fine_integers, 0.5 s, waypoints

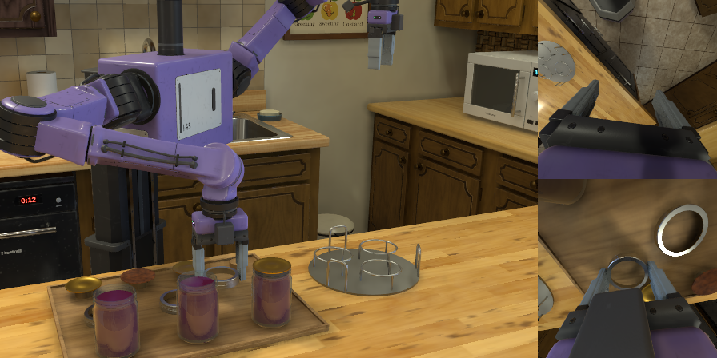R 396 -356 955, 0 0 -100, -72 -70 0, 70. L 498 247 1301, 0 0 -100, 0 100 0, 94. Camera 969 -1311 1471, -43 86 -28, 89 45 1
39577,-35566,95530,-28917,12221,11,6966,49817,24734,130139,5,-31415,-3,9400

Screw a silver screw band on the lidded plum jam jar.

46305,-38816,106545,-29033,11999,64,5566,49774,24772,130151,7,-31419,1,9400
